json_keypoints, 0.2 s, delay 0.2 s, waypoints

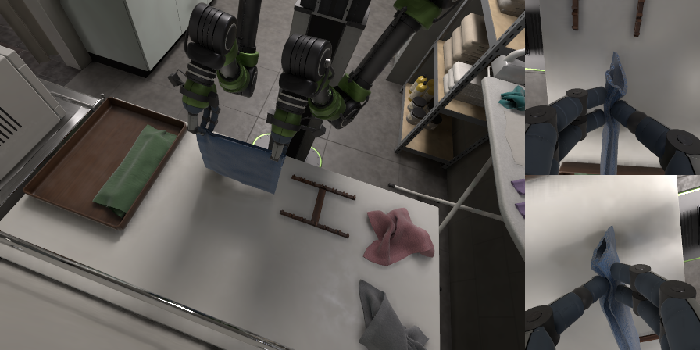R 489 -203 1098, 0 0 -100, -99 17 0, 2, tips 0 -12 145, 12 6 147, -12 7 148. L 491 -3 1097, 0 0 -100, 100 0 0, 2, tips 0 8 145, 12 -12 148, -12 -12 147. Base. Camera 862 32 1628, -48 -8 -87, -32 94 9
{"right": {"points": [489.9, -203.0, 1217.9, 500.3, -204.6, 1097.8, 478.6, -200.9, 1097.9], "thumb": [0.0, -12.4, 145.1], "index": [11.5, 6.1, 147.4], "middle": [-11.5, 7.4, 147.5]}, "left": {"points": [490.2, -2.3, 1217.4, 501.9, -2.5, 1097.4, 479.4, -2.5, 1097.3], "thumb": [0.0, 7.5, 144.8], "index": [11.5, -12.1, 147.5], "middle": [-11.5, -12.0, 147.3]}, "base": [0.0, 0.0, 0.000]}

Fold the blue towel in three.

{"right": {"points": [491.5, -203.7, 1217.8, 499.3, -204.8, 1097.7, 479.6, -201.4, 1098.0], "thumb": [0.0, 3.3, 138.8], "index": [11.5, -7.2, 141.1], "middle": [-11.5, -6.7, 141.4]}, "left": {"points": [490.3, -2.4, 1217.4, 500.6, -2.3, 1097.4, 480.6, -2.2, 1097.3], "thumb": [0.0, -8.2, 137.1], "index": [11.5, 2.5, 141.1], "middle": [-11.5, 2.6, 141.0]}}
